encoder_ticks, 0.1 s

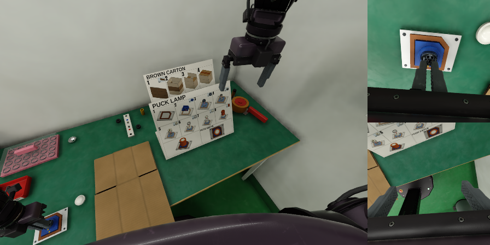R joints -21 146 40 105 -77 50 142, 446 -234 438, 0 0 -100, 0 -100 0, 110. L joints 93 101 -123 107 -69 -6 110, 246 488 53, -13 -4 -99, 27 -96 0, 7. Torso joints 784. Base. Camera 130 -10 690, 62 -10 -78, -16 -99 0
1809,3714,2506,3239,1166,2618,3658,110,3110,3195,650,3263,1264,1978,3305,7,784,0,0,2048

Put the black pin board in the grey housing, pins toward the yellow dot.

1809,3713,2506,3240,1167,2617,3660,110,3079,3253,666,3311,1330,1932,3280,5,785,0,0,2048
